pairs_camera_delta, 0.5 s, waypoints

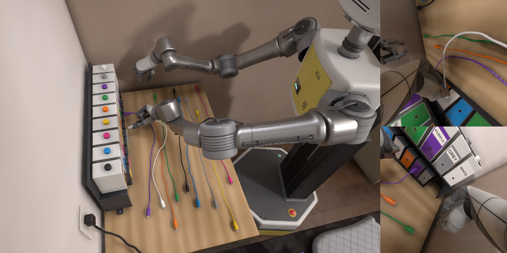R -227 -236 1240, -10 39 92, -97 15 -18, 9, tips 16 33 134, 17 68 135, 7 48 80, -11 43 71. L -248 -7 1126, -81 53 24, 10 54 -84, 0, tips 17 -42 135, 17 -59 137, 7 -48 67, -11 -47 60. Base. Camera 966, 4 -61 -79

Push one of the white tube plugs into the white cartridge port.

R: position x=+0 y=+0 z=+0 grip=+1 thumb thumb_x=+0 thumb_y=+0 thumb_z=+0 index index_x=-1 index_y=+0 index_z=+0 ring ring_x=+0 ring_y=+0 ring_z=+0 | L: position x=-8 y=+2 z=-1 rotation rx=+0.0 ry=+0.1 rz=+0.0 thumb thumb_x=+4 thumb_y=-29 thumb_z=-12 index index_x=+6 index_y=+30 index_z=-13 middle middle_x=+0 middle_y=+0 middle_z=+1 ring ring_x=+0 ring_y=+1 ring_z=+1 | base forward=+0 left=+0 turn_left=+0.0
